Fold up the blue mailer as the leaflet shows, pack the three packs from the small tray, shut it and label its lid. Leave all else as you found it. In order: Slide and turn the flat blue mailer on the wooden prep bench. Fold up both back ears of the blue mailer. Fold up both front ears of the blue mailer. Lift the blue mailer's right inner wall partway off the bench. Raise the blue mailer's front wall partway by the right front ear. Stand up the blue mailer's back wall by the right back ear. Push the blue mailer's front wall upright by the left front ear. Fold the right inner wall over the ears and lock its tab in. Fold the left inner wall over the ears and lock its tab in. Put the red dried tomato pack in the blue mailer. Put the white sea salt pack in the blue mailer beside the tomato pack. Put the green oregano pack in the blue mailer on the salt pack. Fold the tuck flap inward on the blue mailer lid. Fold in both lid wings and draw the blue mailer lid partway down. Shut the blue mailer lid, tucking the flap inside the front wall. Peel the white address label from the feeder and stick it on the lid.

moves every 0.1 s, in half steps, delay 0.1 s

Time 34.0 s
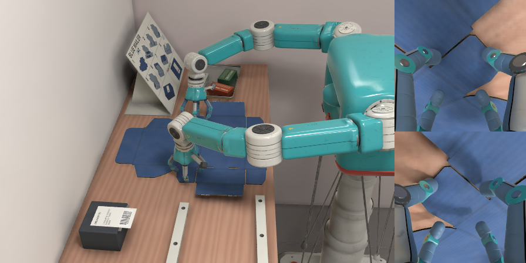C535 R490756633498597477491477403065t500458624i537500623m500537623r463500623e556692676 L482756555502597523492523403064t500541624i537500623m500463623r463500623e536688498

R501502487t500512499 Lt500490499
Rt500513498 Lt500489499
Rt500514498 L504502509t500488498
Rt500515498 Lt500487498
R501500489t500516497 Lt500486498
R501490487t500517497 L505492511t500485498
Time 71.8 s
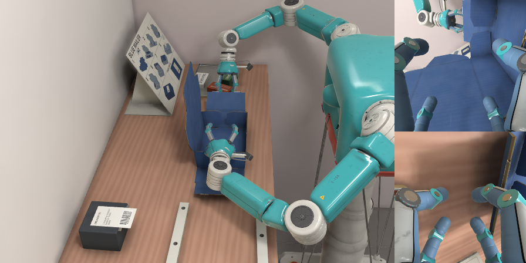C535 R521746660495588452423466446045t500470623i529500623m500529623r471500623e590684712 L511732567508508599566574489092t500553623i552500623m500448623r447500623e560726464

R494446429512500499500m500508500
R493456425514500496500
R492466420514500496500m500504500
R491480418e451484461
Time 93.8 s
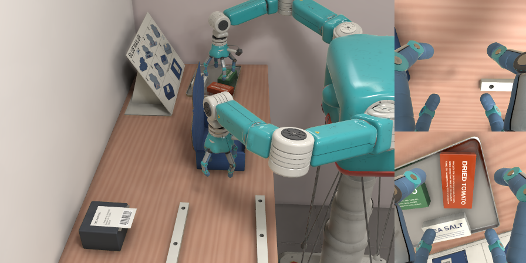C535 R515736687500600500403500477097t500445623i555500623m500556623r445500623e584671707 L508730528500600500562500421080t500547623i546500623m500454623r454500623e547670467

R509576502498502501500
R502554501
R497536505
R496526509
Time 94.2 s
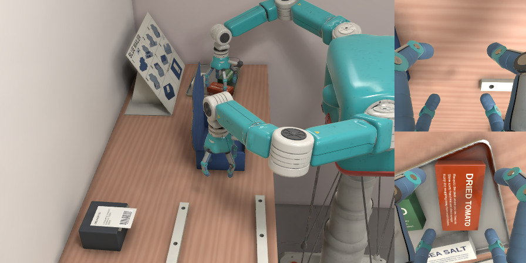C535 R517752687500600500402500478097t500445623i555500623m500556623r445500623e583678708 L508730528500600500562501421080t500547623i546500623m500454623r454500623e547670467

R496520509
R499516504
R501508502
hold
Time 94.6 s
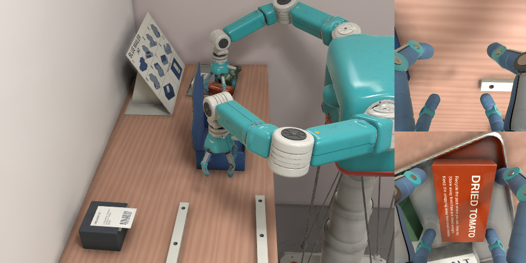C535 R516756689500600500402500478097t500445623i555500623m500556623r445500623e582680707 L508730528500600500562500421080t500547623i546500623m500454623r454500623e547670467

hold
Ri501500501
Rt500504501i495500501m500497500r504500500
Rt500512500i488500500m500489500r512500500
Rm500489500r512500500
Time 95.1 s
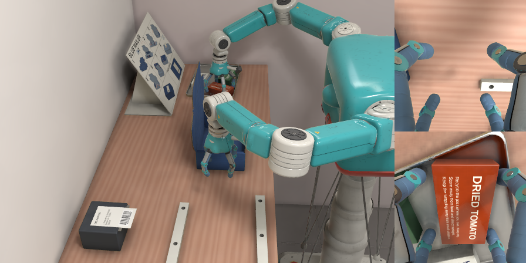C535 R516757689500600500402500478096t500445623i554500623m500555623r445500623e582680707 L508730528500600500562500421080t500547623i546500623m500454623r454500623e547670467

Rt500508500i489500500m500489500r512500500
Rt500493500i499500500m500497500r506500500
R502496499t500498500i494500499m500495499
Rt500504500i488500499m500489499r510500499
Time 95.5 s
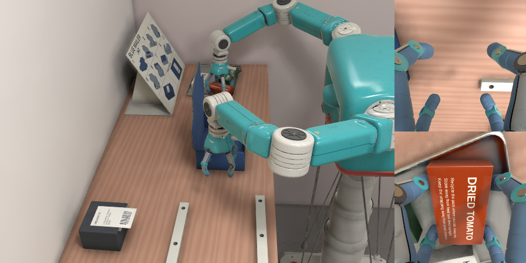C535 R516757689500600500402500478082t500451623i546500623m500547624r455500623e582680707 L508730528500600500562500421080t500547623i546500623m500454623r454500623e547670467

Rt500509500i484500498m500484498r516500498
Rr517500497
hold
hold
R502452499
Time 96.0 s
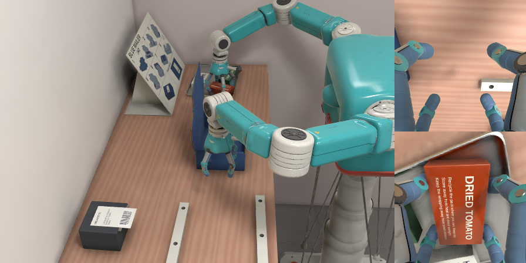C535 R516756689500600500402500478078t500452624i542500623m500544623r456500623e582680707 L508730528500600500562500421080t500547623i546500623m500454623r454500623e547670467

R502408499e513454503
R504394493
R508406483500498500500
R511428464500494500500
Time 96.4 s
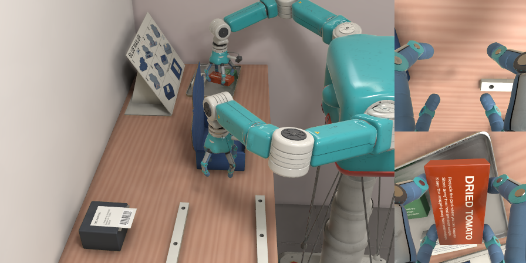C535 R516739688499600500402499478078t500452624i542500623m500544623r456500623e585671708 L508730528500600500562500421080t500547623i546500623m500454623r454500623e547670467

R514452443502490499500
R518472419500488500500
R523486405500488500500
R523494399500486500500e474490480
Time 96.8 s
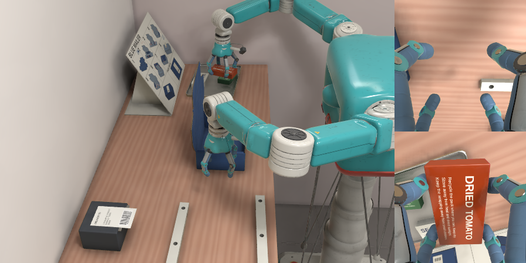C535 R519731674499600500404499471078t500452624i542500623m500544623r456500623e583668706 L508730528500600500562500421080t500547623i546500623m500454623r454500623e547670467

R519496398500486500500e466492474
R512498396500486500500e458494465
R504500396499488498500
R498500395498488499500
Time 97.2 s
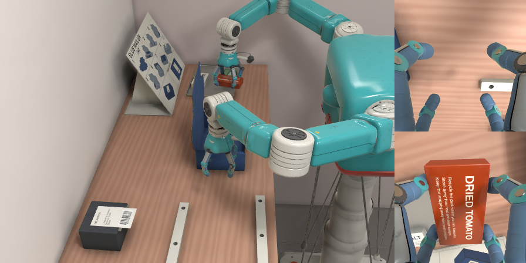C535 R522730652499600501408499461078t500452624i542500623m500544623r456500623e574666698 L508730528500600500562500421080t500547623i546500623m500454623r454500623e547670467

R492498397498488501500t500507499m499486498
R488498398500488500500m499486498
R484500397500488500500m499486498
R481500395500490500500m498486498e448504420
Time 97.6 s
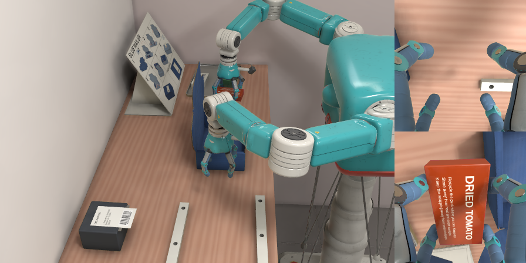C535 R520731629500600500412500453078t500453623i542500623m500544623r456500623e562668684 L508730528500600500562500421080t500547623i546500623m500454623r454500623e547670467

R483500395500490500500m498486498e453500413
R484500397499488502500m498486498
R484500397499488502500m498486498
R482498397500488500500m498486498
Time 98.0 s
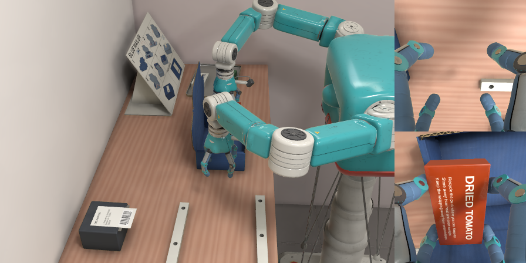C535 R516732607500600500416500446078t500453623i542500623m500544623r456500623e553669665 L508730528500600500562500421080t500547623i546500623m500454623r454500623e547670467

R482502399500490500500m498486498
R486512406500490500500m498486498
R488524422499490502500i488501498m498486498r515501498e490516422
R492552453i488501498m498486498r515501498
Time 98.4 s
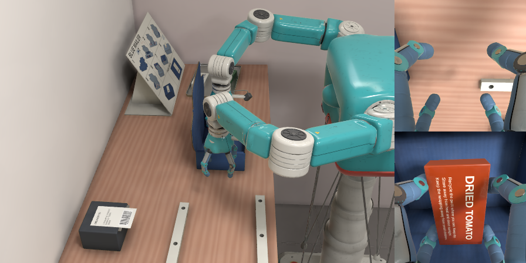C535 R512734585500600500421500439078t500453623i542500623m500544623r456500623e549673645 L508730528500600500562500421080t500547623i546500623m500454623r454500623e547670467

R497578480i488501498m498486498r515501498
R499582496500500500500i488501498m498486498r515501498
R500572500i488501498m498486498r515501498
R502552499i488501498m498486498r515501498
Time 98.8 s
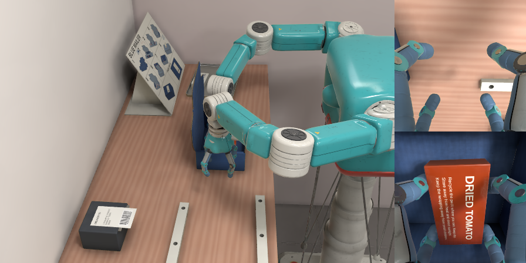C535 R511748581500600500422500438078t500453623i542500623m500544623r456500623e548681642 L508730528500600500562500421080t500547623i546500623m500454623r454500623e547670467

R502532501i488501498m498486498r515501498
R502514501i488501498m497486498r515501498
Ri488501498m497486498r515501498
Ri488501498m497486498r515501498
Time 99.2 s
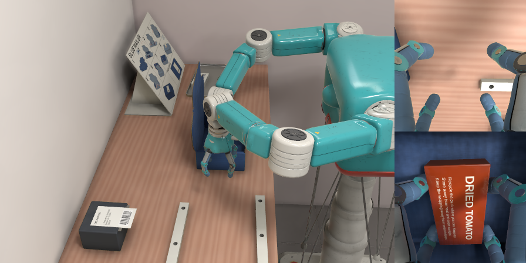C535 R511757581500600500422500438078t500453623i542500623m500544623r456500623e548686641 L508730528500600500562501421080t500547623i546500623m500454623r454500623e547670467

Ri488501498m497486498r516501498
Rt500505500i491501499m498490499r512501499
Rt500502500i497500500m499497500r504500500
R502496499t500499500i501500500m500501500r499500500
R502494499t500498500i502500500m500502500r498500500
Rt500497500i503500500m500503500r497500500
R502494499t500496500i504500500m500504500r496500500
R502486499t500491500i513500500m500510500r490500500
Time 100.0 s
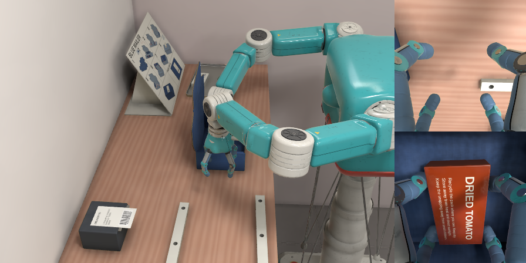C535 R511756581500600500422500438086t500449623i545500623m500548623r452500623e548686641 L508730528500600500562500421080t500547623i546500623m500454623r454500623e547670467

R502450499t500494500i511500500m500508500r492500500e501466504
R502412501t500498500i507500500m500505500r495500500
R502392501
R506400507t500502500
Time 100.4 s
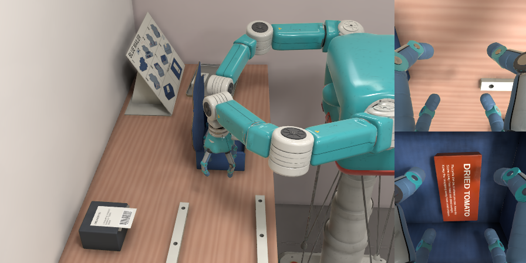C535 R511741581499600500422499438098t500444623i555500623m500555624r445500624e548676642 L508730528500600500562500421080t500547623i546500623m500454623r454500623e547670467

R508420529t500501500
R513450557500502500500
R518476584e513478581
R520492600500502500500e520482594
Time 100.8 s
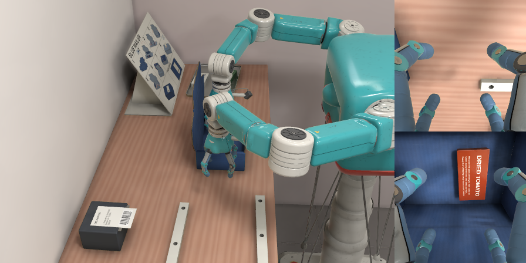C535 R512729590499600500421499439097t500445623i555500623m500555624r445500624e549670649 L508730528500600501562500421080t500547623i546500623m500454623r454500623e547670467

R521498604500504500500
R521500604
R523500606501502498500
R523500604501502498500
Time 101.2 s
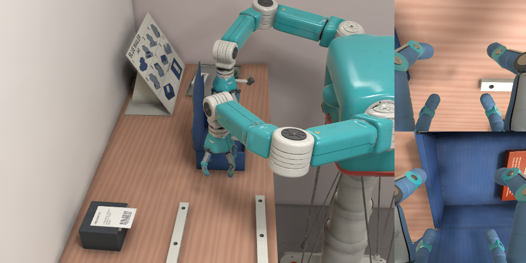C535 R517730615499600500420499440097t500445623i555500623m500555624r445500624e557668675 L508730528500600500562501421080t500547623i546500623m500454623r454500623e547670467

R521500604500504500500
R521500604500504500500e553496577
R516498603e555492568
R512500602502502499500
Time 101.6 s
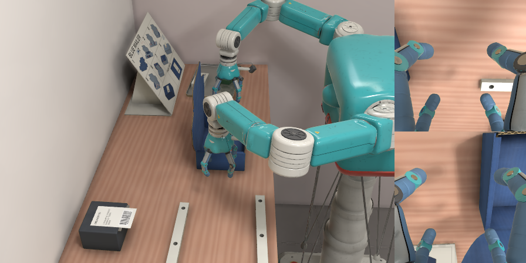C535 R521730638499600500418499442097t500445623i555500623m500555624r445500624e568667692 L508730528500600500562500421080t500547623i546500623m500454623r454500623e547670467

R501502601502504499500
R493504599500504500500
R479504596500504500500
R469504597
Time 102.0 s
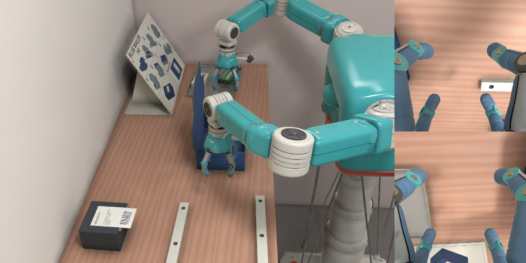C535 R520731657500600500417499444097t500445623i555500623m500555624r445500624e576668701 L508730528500600500562500421080t500547623i546500623m500454623r454500623e547670467

R460506593501504502500
R452506595501504502500e501508502
R452508593e488508493
R451506591502502499500
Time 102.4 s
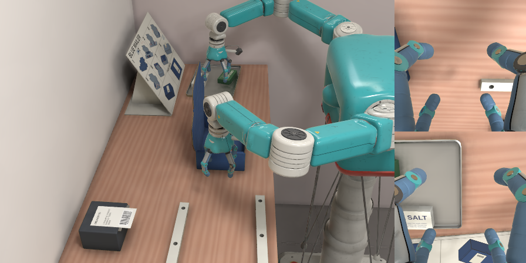C535 R510733678499600500416499446097t500445623i555500623m500555624r445500624e579671703 L508730528500600500562500421080t500547623i546500623m500454623r454500623e547670467

R453508591502504501500
R453508591501504502500
R456506586501504502500
R460506576
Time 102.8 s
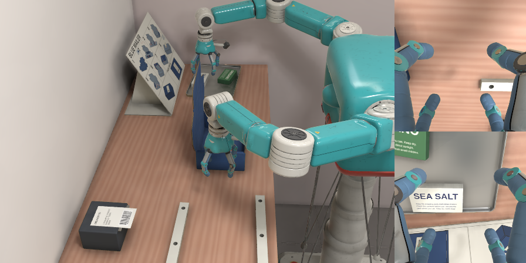C535 R499736700499600500414499448097t500445623i555500623m500555624r445500624e571676698 L508730528500600500562501421080t500547623i546500623m500454623r454500623e547670467

R470504559502502501500
R487500530
hold
hold
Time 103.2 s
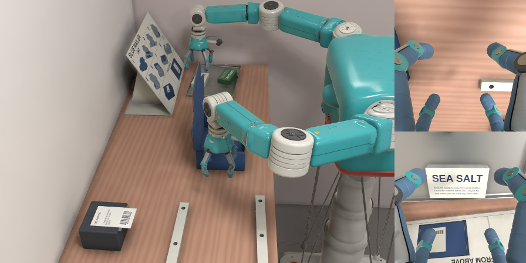C535 R494736708499600500414499449097t500445623i555500623m500555624r445500624e566679692 L508730528500600500562500421080t500547623i546500623m500454623r454500623e547670467

R502496499500502500500
hold
hold
R507538502
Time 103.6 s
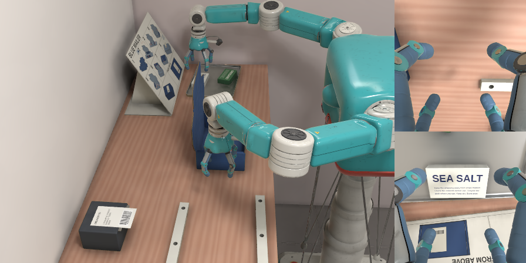C535 R494736707499600500414499450097t500445623i555500623m500555624r445500624e566679692 L508730528500600500562500421080t500547623i546500623m500454623r454500623e547670467

R512578505500498500500
R510580506
R504556501
R513530495e509508512
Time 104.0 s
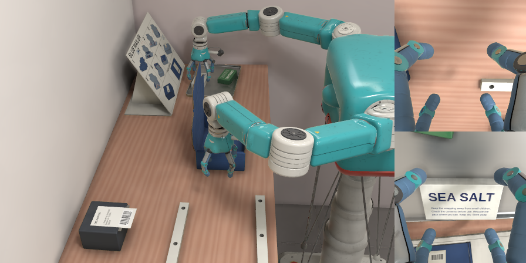C535 R496752708499600500414500449097t500445623i555500623m500555624r445500624e566687693 L508730528500600500562500421080t500547623i546500623m500454623r454500623e547670467

R523514494e521496526
R522512498e516496521
R512514499
R506508498
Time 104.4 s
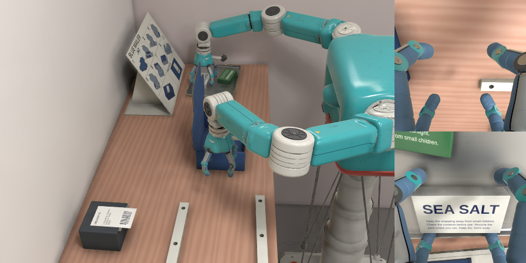C535 R499756708499600500414499449097t500445623i555500623m500556624r444500624e570687697 L508730528500600500562501421080t500547623i546500623m500454623r454500623e547670467

hold
R502498499
hold
Rt500504500i496500500m500497500r503500500
Rt500512500i489500500m500489500r511500500
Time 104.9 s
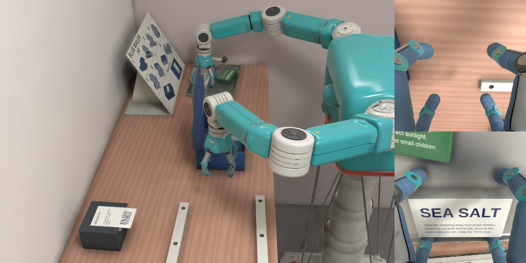C535 R499757707499600500414499449096t500446623i555500623m500555623r445500624e570687697 L508730528500600500562500421080t500547623i546500623m500454623r454500623e547670467

Ri489500500m500489500
Rt500508500i489500500m500489500r511500500
Rt500496500i490500500r502500500
R502496499t500496500i495500499m500496499r505500499
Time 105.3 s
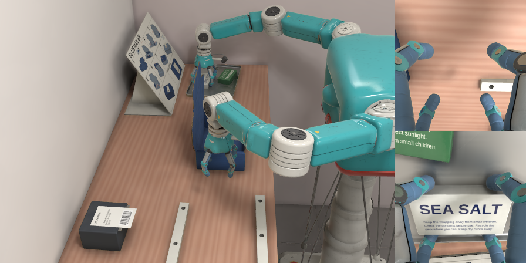C535 R499757707499600500414499449079t500454623i545500624m500547624r453500624e570687697 L508730528500600500562500421080t500547623i546500623m500454623r454500623e547670467

Rt500502500i490500499m500490499r511500499
Rt500507500i484500498m500485498r516500498
hold
Ri484500497r512500498
Rt500506499
hold
